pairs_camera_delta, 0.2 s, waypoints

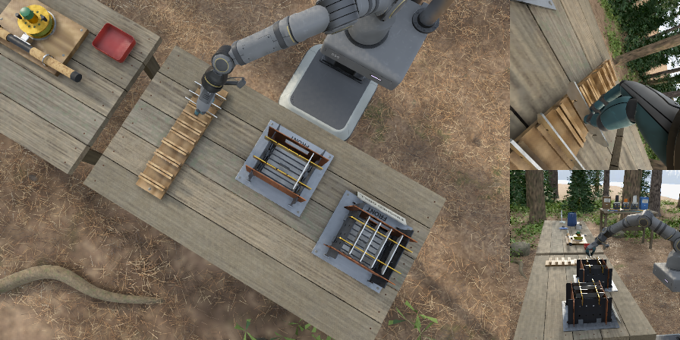R -172 -204 1090, -28 0 96, -45 88 -14, 0, tips 14 36 104, 16 45 105, 5 45 105. Base. Camera 1919, 0 -14 -99

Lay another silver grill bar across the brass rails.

position x=+36 y=+16 z=-49 rotation rx=-2.5 ry=-1.6 rz=-10.9 thumb thumb_x=+2 thumb_y=+26 thumb_z=-13 index index_x=+0 index_y=-18 index_z=-9 middle middle_x=+0 middle_y=-8 middle_z=-5 | base forward=+0 left=+0 turn_left=+0.0
